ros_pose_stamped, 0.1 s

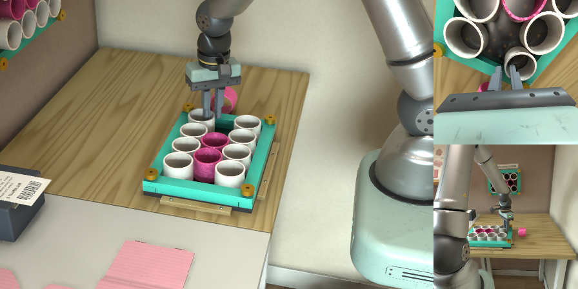R 469 -124 54, 0 0 -100, 83 55 0, 15. Camera 203 1015 747, 18 -81 -55, -97 -23 3
pose: {position: {x: 0.4693, y: -0.1243, z: 0.0541}, orientation: {x: 0.474, y: 0.881, z: 0.001, w: 0.000}}
gripper: {position: 0.0155}

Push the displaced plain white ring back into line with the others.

pose: {position: {x: 0.4666, y: -0.1217, z: 0.0530}, orientation: {x: 0.522, y: 0.853, z: 0.001, w: 0.000}}
